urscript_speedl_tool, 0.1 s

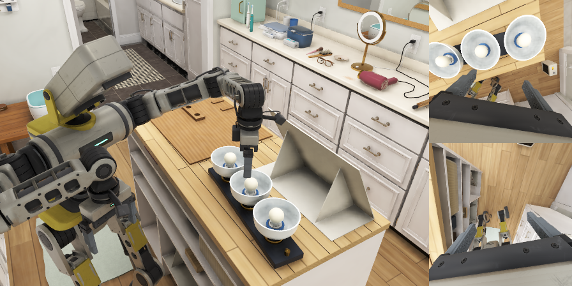R -245 670 622, 0 100 0, -60 0 -80, 110. L 93 620 843, 0 100 0, -6 0 -100, 100. Base. Camera 881, 0 55 83, 100 0 0

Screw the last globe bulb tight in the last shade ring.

halt
